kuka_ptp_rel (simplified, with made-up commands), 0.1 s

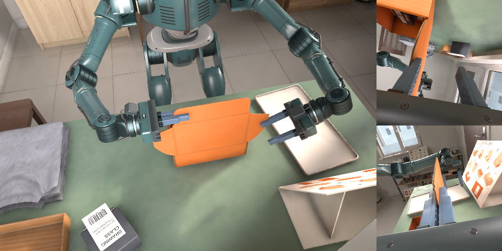R joints 57 34 -44 72 140 -68 105, 558 -83 1005, 0 100 0, 100 0 -1, 2. L joints 63 32 -46 53 118 -84 -79, 593 159 904, 0 -90 -43, 100 1 -2, 55. Torso joints 307. Base. Camera 1078 -139 1617, -62 8 -78, 18 98 -5

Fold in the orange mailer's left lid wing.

R: GRIP(0.0)
L: PTP_REL {A1 -1.76, A2 1.13, A3 0.28, A4 4.81, A5 -0.23, A6 2.12, A7 2.29}
L: GRIP(55.2)
